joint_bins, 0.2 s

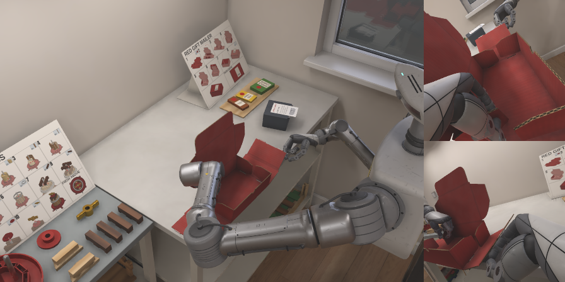R joints -6 15 15 119 75 -71 10, 493 -251 59, 3 85 -52, 99 6 16, 0, tips 18 43 129, 19 59 131, 7 47 76, -11 44 68. L joints 58 44 -69 96 88 -49 -24, 622 83 33, -7 0 -100, -20 98 1, 0, tips 18 -40 122, 20 -55 123, 7 -50 65, -11 -47 60. Torso joints 764. Base. Camera -31 1006 1257, 45 -62 -64, -81 -59 1

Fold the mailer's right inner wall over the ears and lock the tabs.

140 130 123 125 138 129 97 75 127 114 132 126 145 132 128 128 129 128 128 130 128 128 128 128 128 128 128 0 128 128 128 128 128 128 128 128 128 128 128 128 128 128 128 128
